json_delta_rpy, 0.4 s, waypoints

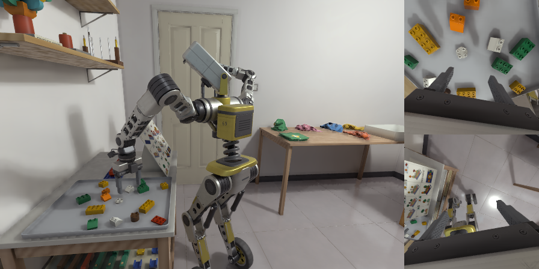R 345 -205 428, 0 0 -100, 0 -100 0, 110. L 78 509 77, 1 0 -100, 24 -97 0, 80. Base. Camera -688 777 503, 72 -64 -25, -66 -75 1

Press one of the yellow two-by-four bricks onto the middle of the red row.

{"right": {"position": {"x": 0.1, "y": 0.0, "z": 0.0}}, "left": {"position": {"x": -96.2, "y": -28.2, "z": -15.8}, "rotation": {"roll": -0.2, "pitch": 0.3, "yaw": 14.9}}}
